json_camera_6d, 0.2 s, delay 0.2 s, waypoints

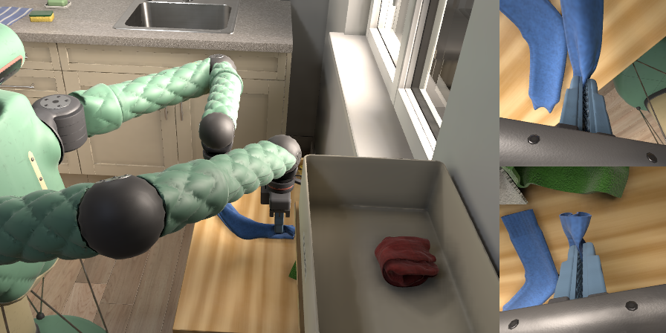R 71 146 1258, 0 83 56, -5 56 -83, 3. L -84 87 1339, -3 83 56, -87 26 -42, 3. Camera 933, 3 -83 -56
{"right": {"position": [0.071, 0.146, 1.258], "rotation": [0.999, 0.025, -0.045, -0.051, 0.555, -0.830], "gripper": 0.003}, "left": {"position": [-0.084, 0.087, 1.339], "rotation": [0.487, 0.503, -0.714, -0.873, 0.256, -0.416], "gripper": 0.003}}

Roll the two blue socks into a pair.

{"right": {"position": [0.070, 0.129, 1.319], "rotation": [0.999, 0.021, -0.050, -0.053, 0.558, -0.828], "gripper": 0.000}, "left": {"position": [-0.084, 0.064, 1.408], "rotation": [0.488, 0.502, -0.714, -0.872, 0.258, -0.416], "gripper": 0.000}}
